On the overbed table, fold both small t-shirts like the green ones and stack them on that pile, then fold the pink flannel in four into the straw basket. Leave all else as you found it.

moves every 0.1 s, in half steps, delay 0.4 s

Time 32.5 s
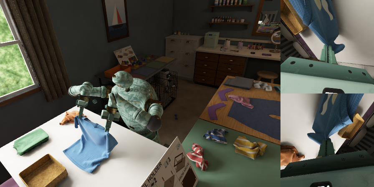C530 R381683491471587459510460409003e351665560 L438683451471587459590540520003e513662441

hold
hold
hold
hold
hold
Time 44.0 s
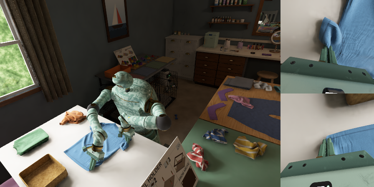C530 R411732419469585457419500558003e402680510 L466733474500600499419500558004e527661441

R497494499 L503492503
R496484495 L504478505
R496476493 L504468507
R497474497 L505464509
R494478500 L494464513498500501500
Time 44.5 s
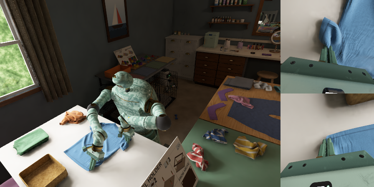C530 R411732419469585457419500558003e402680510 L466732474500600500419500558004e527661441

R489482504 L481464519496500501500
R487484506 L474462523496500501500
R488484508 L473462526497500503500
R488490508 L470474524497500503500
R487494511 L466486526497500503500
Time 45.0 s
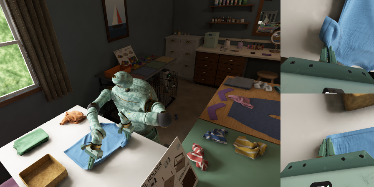C530 R409725418469585457419499558003e402677510 L464722477499600499419500558004e527654444

R485498511e482484508 L464492526497500503500
R485498511 L466492526495500504500
R487496511 L466492526
R485498511 L466496524497500503500
R485502511 L464504524497500503500
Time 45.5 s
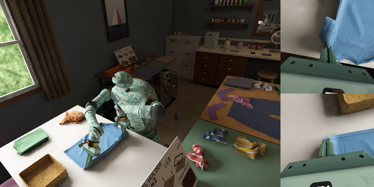C530 R406722420469585457419499558003e398674512 L457716483497600496419500558004e517646447

R487506511 L466514526497500503500e453498511
R487510511 L466520526496500501500e451502510
R487510511 L466522526
R487510511 L466520526497500503500
R488510510 L466520526
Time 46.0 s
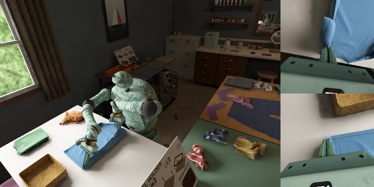C530 R402722423469585457419500558003e393673514 L446715490495600492419500558004e504642451

R490514509 L469528522499500503500
R490516509 L473536521499500503500
R488518508 L474540519
R488518508 L476536518499500503500
R494512506 L485524511
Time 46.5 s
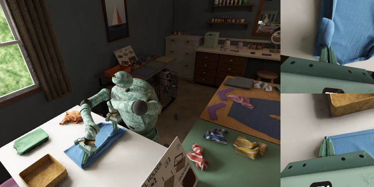C530 R399724426469585457419500558003e388674516 L438720496494599490418501558004e491644455

L496510506498500501500
hold
hold
hold
hold
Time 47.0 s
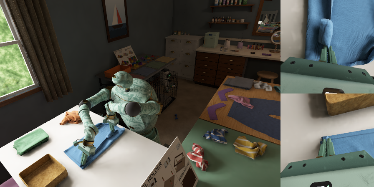C530 R396728427469585457419500558003e385675517 L432728500492599489418500558004e483647458

hold
R499506503 L498510501
R497510505500500500512 L494518500500500500511
R492510509 L491514505
R488504510498500501524 L488506508500500500515
R487500511 L487502511
R485500511500500500515 L485502511500500500515
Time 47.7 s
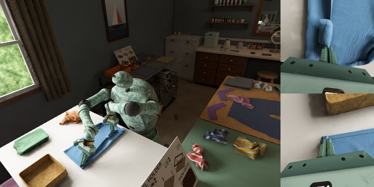C530 R396729428469585457419500558006e385675517 L432729500492599489418500558015e482648458

R487502511 L485502513
R485502511500500500503 L485502513
R485500513 L481500514
R483498514 L478498517500502500505
R481496514 L474498519
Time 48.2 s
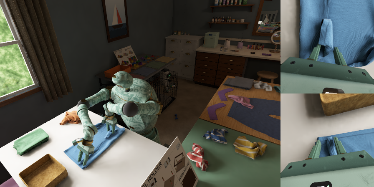C530 R393729430469585457419500558045e381675520 L429730502493599489418500558045e478648460

R483490514502500499505 L476494518
R487468519503500497500 L486470515e497488511
R491446524507500496500 L495442510502500499505
R491432526507500496500 L499426509504498499500
R495436525507500496500 L499430509506500498500
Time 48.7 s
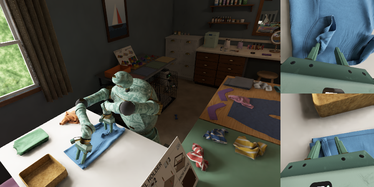C530 R388728433469585457419500558053e376674523 L423729506493599489419501559050e473648465

R497462516505500496500 L500458506
R499488504504500499503
hold
R500502500500500500500
hold
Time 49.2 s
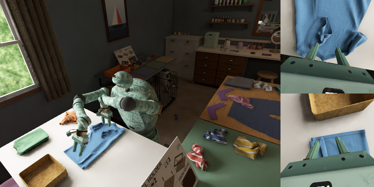C530 R386713439472588461419500558053e374666527 L421713509494599492419500558055e477641466

hold
hold
hold
hold
hold
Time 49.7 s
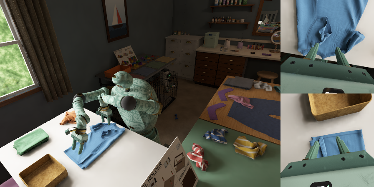C530 R385713439473588462418500558056e374666527 L421713509494599492419500558055e477641466

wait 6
B500493500
B500480501
B500466503
B500461503
B501466502
B501480502
hold
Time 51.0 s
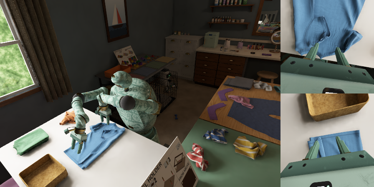C530 R380713443473588462418500558056e368666531 L416713513494599492419500558055e471641471

hold
hold
hold
hold
hold
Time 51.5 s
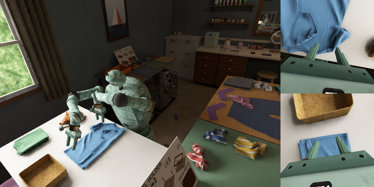C530 R373713448473588462418500557056e360666536 L408713518494599492418500558055e464641476

R500500506500500500497 L503500497
R485500532502500499500 L507498477498500501500
R469498560505500496500 L513496454496500501497
R461496575507502496500 L516496445497500503500
R462496577507502496496 L515494443
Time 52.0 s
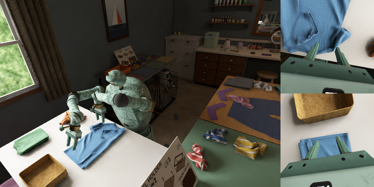C530 R373713448473588462418500557056e360666536 L408713518494599492418500558055e464641476

R462496579507500496500 L515494443496500501500
R460496580507500496500 L515494443496500501500
R462496577506502494500 L515494443496502501500
R462498577509502495496 L517494442496500501497
R462498577509502495500 L515494443497500503500
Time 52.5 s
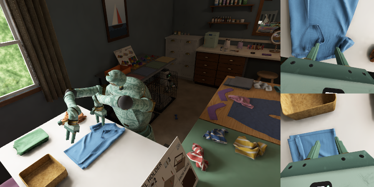C530 R364712466476591466418500557049e347664551 L412711503492599489418500558052e474642468

R466496578509500495500 L509494443495500504500
R491498578508500493500 L484500436491500505500
R519502578510500493500 L456504428489500506500
R533504578512500492500 L440508423488500508500
R536506579514500491500 L435508422488500508500
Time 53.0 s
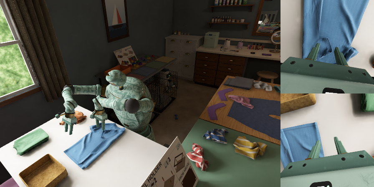C530 R354711487480594471418500558045e338663569 L415709488489599486419499558049e484645462

R536504579514502491500 L436506424488500508500
R535504577514502491500 L436506424487500511500
R537504576514500491500 L438506423487500511500
R536506574514500491500 L436506430487500511500
R535510552512500492500 L430510464490500507500
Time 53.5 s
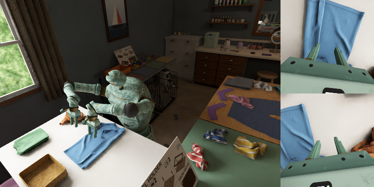C530 R361711507487597481419500558045e335660581 L401711467484596477419500558049e479652460

R538514528510500493500 L424516497492500507500
R538516513509500495500 L421520515492502507500
R537516511509500495500 L422518519492502507500
R537516511508500493500 L421516521494500506500
R538516513508500493500 L421518521494500506500
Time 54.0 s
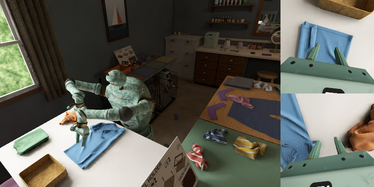C530 R371713522494599491419500558045e335659587 L383713454478592469418500558049e467659463

R535516512506500494500 L420518519494500506500
R535518510507500496500 L424520518494500506500
R531530505505500496500 L440534515
R523540499 L460546513
R511528496 L480536509
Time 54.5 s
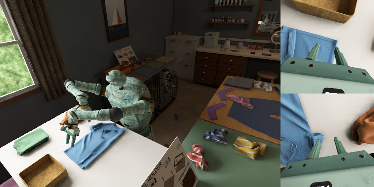C530 R381717524498600498419500558045e336657581 L363718458475590463418500558049e449667475

hold
R503502501
hold
R500506500 L500504500
R500528494 L501516497
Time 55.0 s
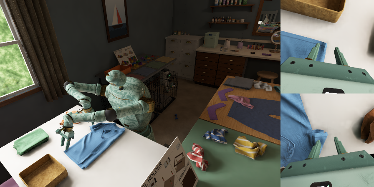C530 R385723524500600500419500558045e337659576 L353726460473589462418500558049e441675484

R501552489 L503528497
R500546494 L503530497
R499526498 L502522499
R501516502 L503514501
R503514501498500501493 L503512501500500500493
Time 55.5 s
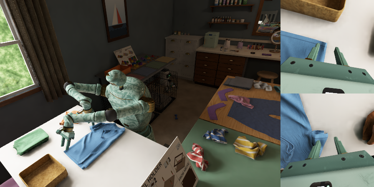C530 R385728523500600500419500558045e336663574 L354729460473588462419500558049e441677483

R504512499 L504510499
R506510498502500499492 L506506498500500500491
R505510496 L506506494
R505510496503500501492 L506506494500500500492
R507510496 L508506493
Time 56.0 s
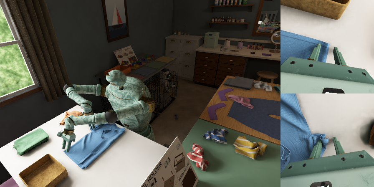C530 R386732523500600499419501558037e336665573 L354732460473588462418500558042e441678483

R508510498500500500492 L508506493502500499490
R510510497 L508506493502500499490
R508510498502500499495 L507506496500500500494
R507510496 L507506496
R507510496503500501495 L506506494500500500495
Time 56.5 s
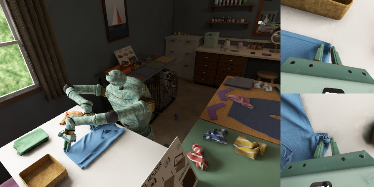C530 R387732521500600499419501558014e336665571 L356732458473588461418500558015e443678480

R509510495 L508506493
R507510496 L508506493
R506510498
hold
hold
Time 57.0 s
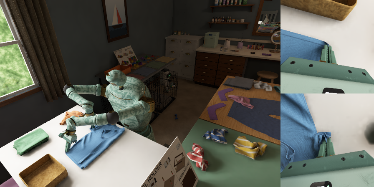C530 R389732520499600500419500558003e337664568 L358732457473588461419500558002e445677477

hold
R498496507 L499500496
R496484514 L496492495
R497476516 L496484495
R497470516 L497480497
R495470518 L499482496
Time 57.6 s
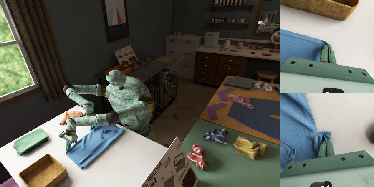C530 R389732520500600500419500558003e338664568 L358732456473588461419500558002e445677477

R494472521 L500486494
R495470523 L500488494
R497472522 L501488496
R499484515 L501494497
R502496506
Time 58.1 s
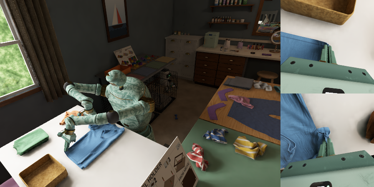C530 R388724525500600500419500558003e337659574 L358727455473588462418500558002e445675478

L502502499
hold
hold
hold
hold
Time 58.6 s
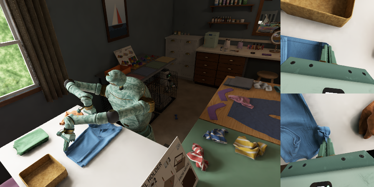C530 R387720527500600500419500558003e337656578 L358726454473588462419500558002e445675478

R516490491498500501500 L503498497
R530480482496500501500 L509494495
R536474476497500503500 L513492494
R538476475497500503500 L513492494
R540484475496500501500 L512494492
R544492473494500502500 L515496489e517484486
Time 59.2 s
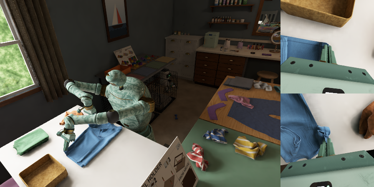C530 R389718526499600499419500558003e339654575 L358725454473588461419500558002e446674477

R546496473 L519496488
R545496471496500501500 L520496489
R545504471494500502500 L523500486
R547516468495500504500e534496449 L527506485
R548522468495500504500e535502447 L528510483
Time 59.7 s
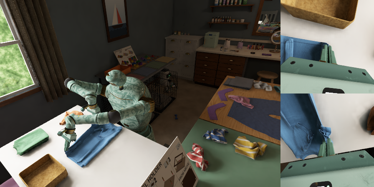C530 R400714519497600496419500558003e347647564 L361723451473588461419500558002e449671473

R548524468 L528512483
R544530473496500501500 L525514486
R539540477494500502500 L520516489
R535544478494498502500 L518518490
R531540479494500502500 L517518493
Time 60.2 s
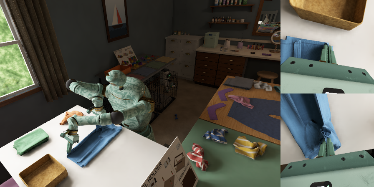C530 R412716510494600492419499558003e357647550 L368724447473588461419500558002e456670467

R519526488 L511512494
R507510496498500501500
hold
L501502502
hold
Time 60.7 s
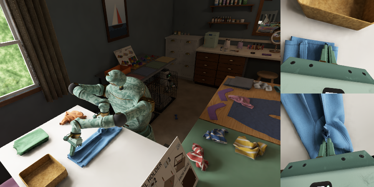C530 R421726504492599489419500558003e364650540 L373728444473588461419500558002e460671464

R503504501 L502504499
R506512500 L505508496
R512518498500500500512 L511510494500500500513
R515514495 L514508491
R515506493500500500515 L516504491500500500528
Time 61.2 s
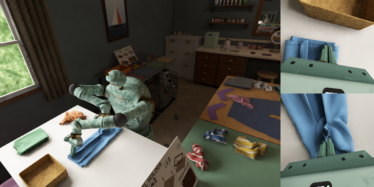C530 R422726504492599488419500558003e365650540 L373728444473588461419500558002e460671464

R515502493 L516502491
R515502493500500500515 L516500491500500500515
R517502493 L516500491
R517502493 L516500491
R520500491 L516500491
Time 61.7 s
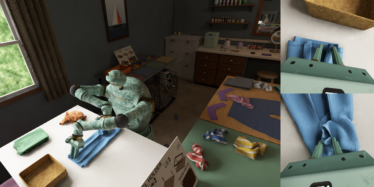C530 R425728502492599489419500558030e368652537 L376729441473588461418500558030e463672461

R524500488500500500505 L517498488500500500505
R528500489 L517498488
R522492491 L520490491
R507462502e497482511 L524464496502500499500
R493436511501500497505e482468529 L526438502503500497505
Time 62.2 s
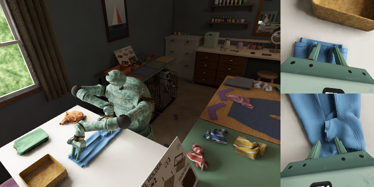C530 R430728499492599489419500558050e373651534 L381729438473588461419500558050e467671459

R486426515503500497500 L527428504505500496500
R487434513505500496500 L525436505
R494464508 L515466501
R499490503 L504492501
hold
